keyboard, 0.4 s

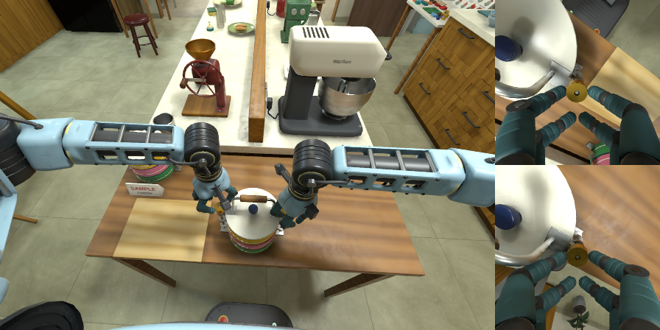R 114 517 226, 0 100 0, 88 0 48, 26, tips 18 -21 130, 19 22 131, -19 9 127, -19 -10 127. L -85 517 270, 0 100 0, -87 0 -49, 26, tips 19 20 130, 19 -21 131, -19 -9 126, -19 9 126. Base. Head 4 53. Camera 682, 0 80 60, 100 0 0

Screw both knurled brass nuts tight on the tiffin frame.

R> d1 w2 q5 z2 thumb 1 0 1 index 0 -1 1 middle 0 10 3 ring 0 -10 3 L> a2 s1 q5 x1 thumb 0 -1 0 middle 0 -5 2 ring 0 5 2
